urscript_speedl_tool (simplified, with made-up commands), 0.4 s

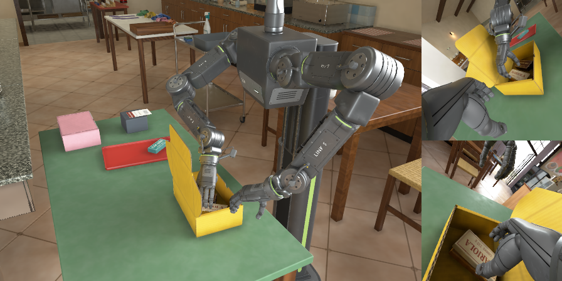R -3 719 963, 0 100 0, -14 0 -99, 54, tips 13 6 105, 18 73 106, 3 72 105, -10 73 102, -23 74 92. L 101 644 808, -16 99 7, 90 17 -40, 52, tips 13 -7 105, 18 -72 105, 3 -72 105, -10 -73 102, -23 -75 92. Base. Camera 796, 0 46 89, 100 0 0

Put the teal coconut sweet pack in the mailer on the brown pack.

right: speedl(in_tool([-0.084, -0.183, -0.058, 0.00, 0.00, 0.46]), a=5)
right: rq_move(81)
right: set_thumb([0.000, 0.000, 0.000])
right: set_index([0.000, 0.000, 0.000])
right: set_middle([0.000, 0.003, 0.000])
right: set_ring([0.000, 0.003, 0.000])
right: set_little([-0.002, 0.002, -0.001])
left: speedl(in_tool([0.000, 0.000, 0.000, 0.00, 0.00, 0.00]), a=5)
left: rq_move(89)
left: set_thumb([0.000, 0.000, 0.000])
left: set_index([0.000, 0.000, 0.000])
left: set_middle([0.000, 0.000, 0.000])
left: set_ring([0.000, 0.000, 0.000])
left: set_little([0.000, 0.000, 0.000])
set_base([0.000, 0.000, 0.000])
